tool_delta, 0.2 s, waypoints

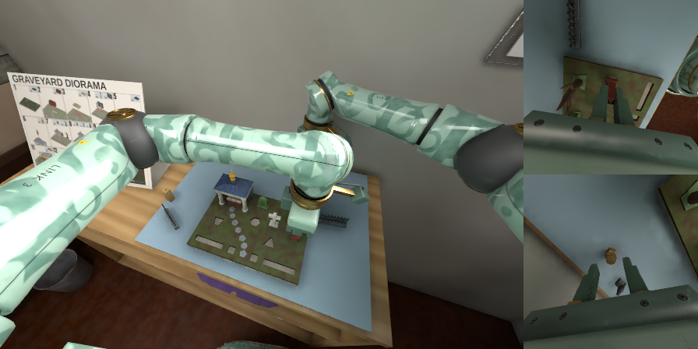R 136 405 407, 0 100 0, -69 0 -73, 39. L 83 401 203, 0 100 0, -32 0 -95, 11. Base. Camera 1282, 0 74 67, 100 0 0

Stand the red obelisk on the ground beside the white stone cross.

R500500500500500500500 L500500500500500500490 B500500500
